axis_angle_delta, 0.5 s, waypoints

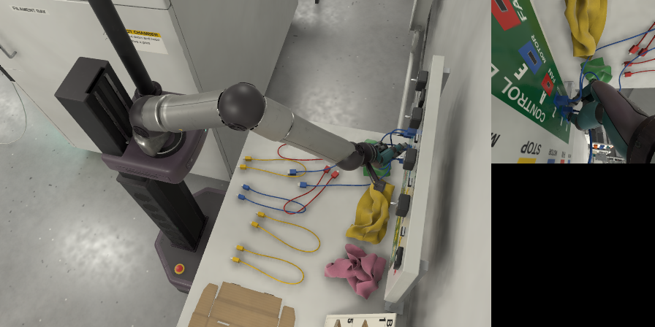R 731 182 206, 71 70 -8, -18 6 -98, 0, tips 14 37 124, 18 58 125, 7 45 63, -10 43 56, -22 42 51. Base. Camera 635 -531 1276, -27 45 -85, 94 30 -14

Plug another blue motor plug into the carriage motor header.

position: 0.0 0.0 0.0; gripper: 1.5; thumb: 0.1 -1.2 0.0; index: -0.2 1.1 0.0; middle: 0.0 -0.1 0.6; ring: 0.0 -0.1 0.2; little: 0.0 -0.1 0.3
